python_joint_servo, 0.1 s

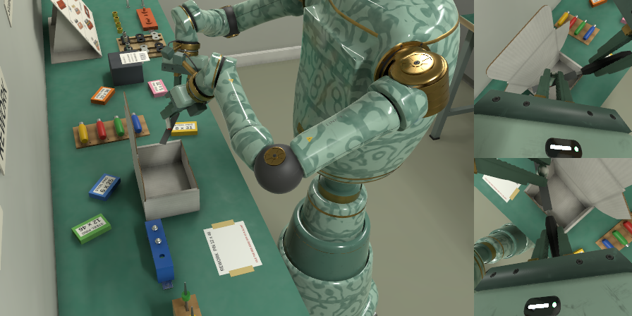R joints 45 42 -39 121 107 -120 -141, 421 -175 248, 17 29 -94, 86 -52 0, 18. L joints 71 13 -79 105 64 -85 -130, 471 -95 269, 51 -45 -74, -83 -49 -27, 13. Torso joints 430. Base. Camera 616 898 984, -24 -72 -65, -96 29 3
right.servo_j([0.779, 0.742, -0.674, 2.113, 1.868, -2.094, -2.463])
right.gripper.move(0.018)
left.servo_j([1.245, 0.224, -1.382, 1.837, 1.110, -1.482, -2.261])
left.gripper.move(0.013)
torso.move(0.430)
base.move(0.000, 0.000, 0.000)

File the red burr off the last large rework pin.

right.servo_j([0.800, 0.702, -0.698, 2.086, 1.848, -2.098, -2.452])
right.gripper.move(0.000)
left.servo_j([1.225, 0.233, -1.390, 1.873, 1.028, -1.477, -2.230])
left.gripper.move(0.000)
